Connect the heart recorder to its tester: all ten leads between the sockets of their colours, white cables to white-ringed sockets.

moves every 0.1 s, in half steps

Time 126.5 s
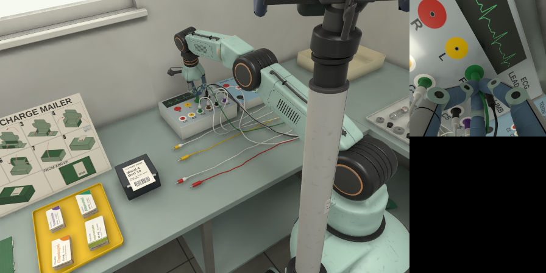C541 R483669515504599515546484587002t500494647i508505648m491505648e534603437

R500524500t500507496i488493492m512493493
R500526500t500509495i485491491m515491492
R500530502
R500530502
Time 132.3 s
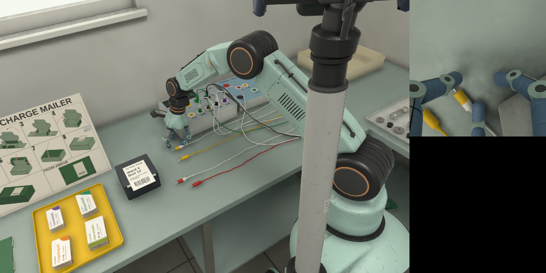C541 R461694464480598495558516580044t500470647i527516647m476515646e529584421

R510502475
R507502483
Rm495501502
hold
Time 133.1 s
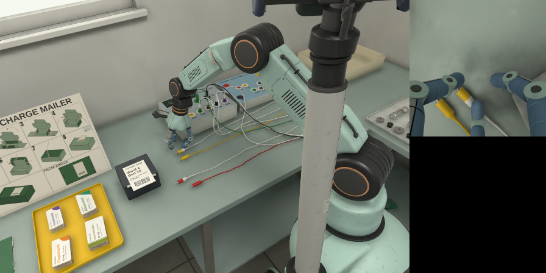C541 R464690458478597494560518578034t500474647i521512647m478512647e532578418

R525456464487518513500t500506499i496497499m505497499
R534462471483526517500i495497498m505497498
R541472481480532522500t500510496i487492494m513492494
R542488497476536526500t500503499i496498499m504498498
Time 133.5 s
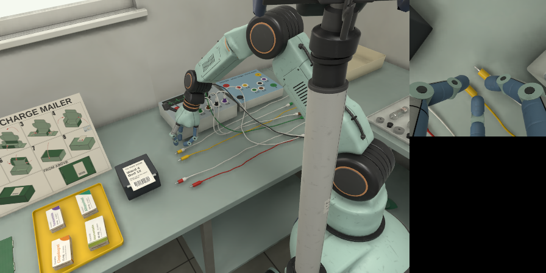C541 R470682452464593488570535562019t500481646i514508645m486508645e542567415

R543502513474538528500t500507497i492495496m509495496
R542510523474538528500t500497502i506504503m494504503
R542512525474538528500
R542512525474538528500
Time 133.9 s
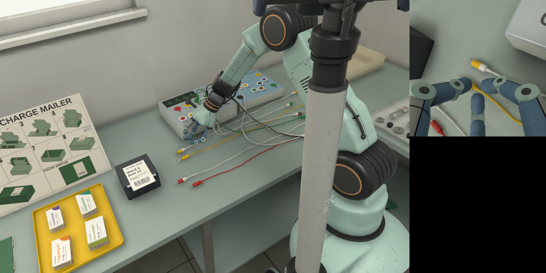C541 R478683455445582485574557536013t500483645i512507644m489507644e550566421

R538510521476536526500
R523508514485522515500
hold
R498500500500502500500
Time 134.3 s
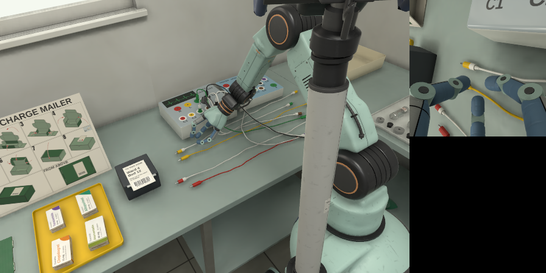C541 R484684459431571487570571513022t500481646i516510646m484510646e553568425

hold
hold
R480508496500488500500
R459518491500478500500t500504499i495497498m505497498
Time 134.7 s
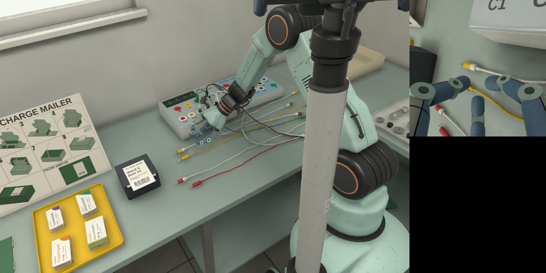C541 R483685459431571485569571515022t500481646i516510646m484510646e552569425

R449524490500474500500t500501500i501500500m500499500
R451522490500474500500t500505498i494496497m506496497
R457522489500478502500t500499501i501500501m499501501
R465524493500484502500m499501501
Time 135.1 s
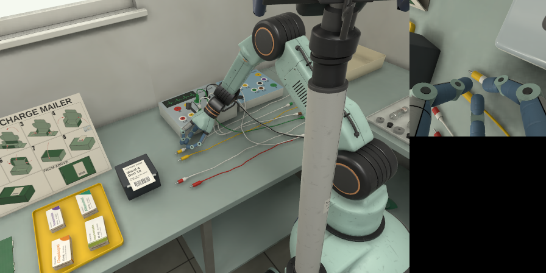C541 R472690456435571473565571527014t500484645i513507645m487507645e545578429

R480522496500490500500t500498501
R492520497
R498518498
R498518500
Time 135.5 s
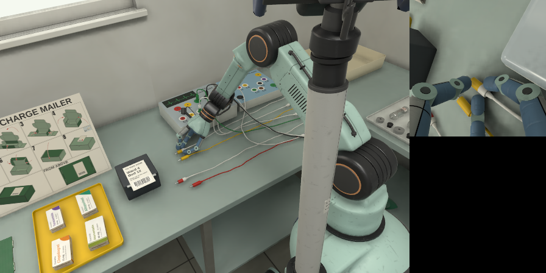C541 R469694455436571469564571530018t500482646i515508646m485508646e542582431

R500512500
Ri502503501m499503501
R498506498500500500500i502505502m499505502
Ri502506502m499506502
Ri489497499m511497499
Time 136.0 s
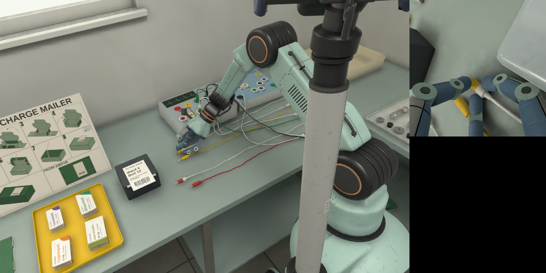C541 R470695455436571470564571530016t500482646i514505645m486505645e542583431

Ri483494492m517494492
hold
Ri487498493m514498492
Ri487500494m514500493
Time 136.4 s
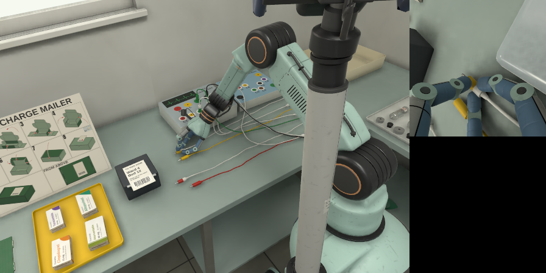C541 R469696455436571470564571530011t500482646i511501644m488501645e542583431

hold
hold
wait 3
R502494502
R502488502
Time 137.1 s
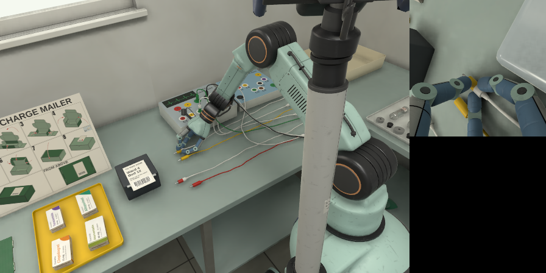C541 R470695455436571470564571530011t500482646i511502645m488502645e542583431

R502482500
R502478500
R500472500
R500470500
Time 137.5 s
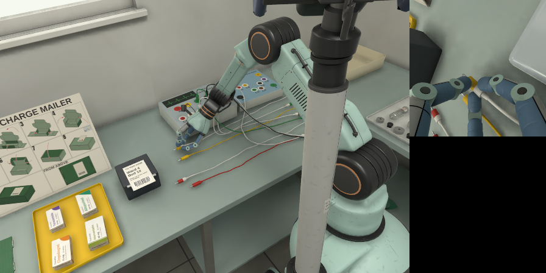C541 R470690455436571470564571530011t500482646i511502645m488502645e544580429

R500480500
hold
hold
R500482506507498487500
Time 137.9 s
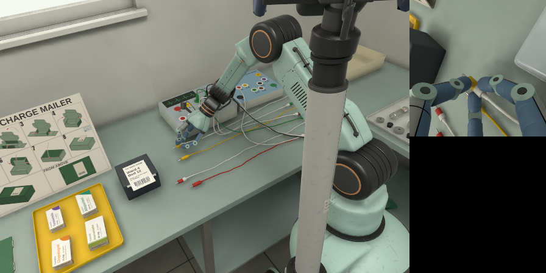C541 R470688455436571470564571530011t500482646i511502645m488502645e544578429

R501464512516498473500
R501448514525498462500
R501442518529496458500
R500438524530496453500
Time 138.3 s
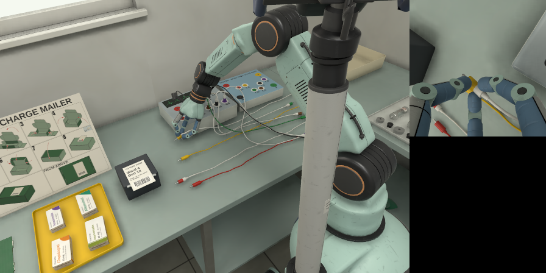C541 R471677459460590484579543543011t500482646i511502645m488502645e544569420

R500440526532498451500
R500444528532498451500
R500448530532498451500
R503454534532498451500
